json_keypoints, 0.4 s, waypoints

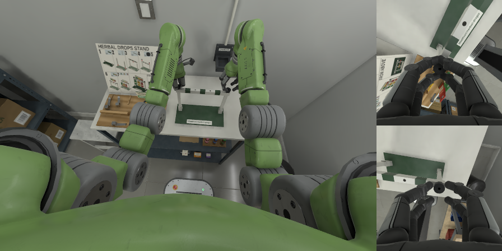R 594 -167 254, 0 -1 -100, 17 -99 1, 22, tips 18 -19 147, 18 19 147, -18 19 147, -18 -19 147. L 600 95 229, -1 -1 -100, -90 -44 1, 0, tips 20 2 145, 18 -4 146, -18 -1 145, -18 5 147. Base. Head 4 63. Camera 97 4 789, 44 3 -90, 7 -100 0
{"right": {"points": [594.2, -166.1, 374.2, 590.8, -146.1, 254.0, 597.8, -187.4, 254.3], "thumb": [18.4, -19.1, 146.9], "index": [18.4, 18.8, 146.7], "middle": [-18.4, 18.8, 146.7], "ring": [-18.4, -18.8, 146.7]}, "left": {"points": [601.0, 96.5, 349.5, 591.4, 91.0, 229.6, 609.4, 99.7, 229.4], "thumb": [19.9, 2.4, 145.1], "index": [18.4, -4.0, 145.9], "middle": [-18.4, -1.5, 145.2], "ring": [-18.4, 4.7, 146.8]}, "base": [0.0, 0.0, 0.000], "head": [0.073, 1.108]}

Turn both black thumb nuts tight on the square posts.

{"right": {"points": [594.5, -167.4, 356.6, 586.9, -148.0, 236.5, 602.1, -187.6, 236.6], "thumb": [18.4, -19.5, 147.1], "index": [18.4, 18.8, 146.8], "middle": [-18.4, 18.8, 146.8], "ring": [-18.4, -19.1, 146.8]}, "left": {"points": [600.8, 96.5, 348.0, 591.1, 91.0, 228.1, 609.1, 99.7, 227.9], "thumb": [18.6, -11.3, 137.4], "index": [18.4, 18.3, 132.7], "middle": [-18.4, 20.2, 132.4], "ring": [-18.4, -19.9, 132.6]}}
